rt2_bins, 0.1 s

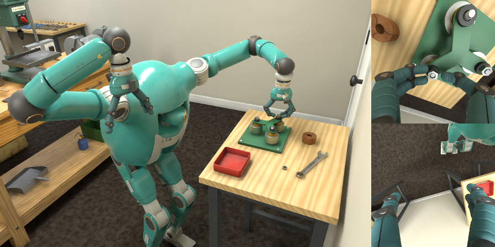R 281 -300 1161, 0 0 -100, 0 100 0, 126, tips 0 -75 146, 12 74 147, -12 74 147. L 445 357 933, -2 0 -100, -76 -64 1, 21, tips 0 22 129, 12 -16 131, -12 -16 131. Base. Camera 957 -749 1591, -61 62 -50, 73 68 -5

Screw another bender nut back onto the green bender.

0 128 128 128 128 128 128 0 128 128 128 128 128 128 128 128 128 128 128 128 129 129 174 211 128 128 128 128 128 128 128 129 128 128 128 128
